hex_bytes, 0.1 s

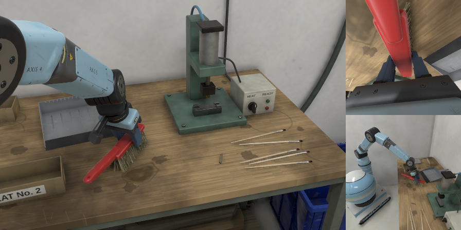R -133 595 840, 15 92 37, -93 0 38, 40. Camera 1424, -1 53 85, 100 2 0

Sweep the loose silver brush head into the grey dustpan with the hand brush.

82F8967EA8937F9946AD4
